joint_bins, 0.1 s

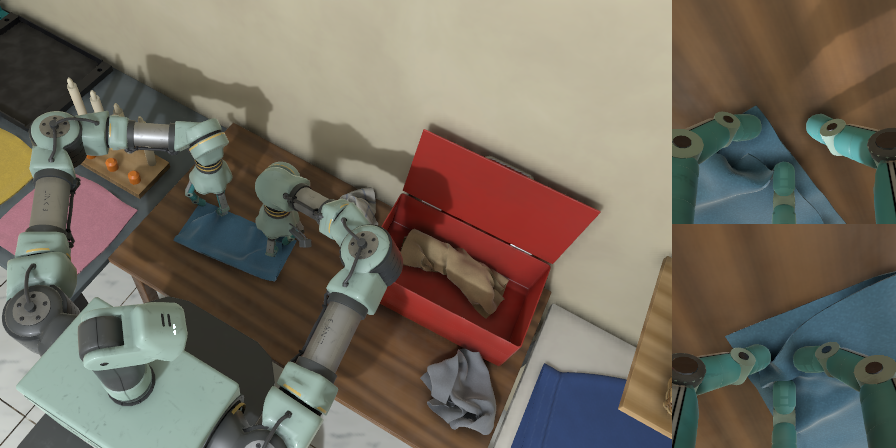R joints 104 2 -114 84 131 -82 -35, 497 44 15, 0 0 -100, -70 71 0, 20, tips 0 -20 144, 15 8 143, -14 9 143. L joints 94 43 -98 99 -120 101 30, 512 232 17, 0 0 -100, 100 8 0, 40, tips 0 28 147, 24 -14 146, -24 -14 147. Torso joints 244. Base. Camera -84 -304 1232, 49 18 -85, 49 -87 10

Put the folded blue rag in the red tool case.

129 127 126 128 129 130 127 43 128 128 128 128 128 128 128 128 128 128 128 128 128 128 128 128 72 128 128 128 128 128 128 128 128 128 128 128 128 128
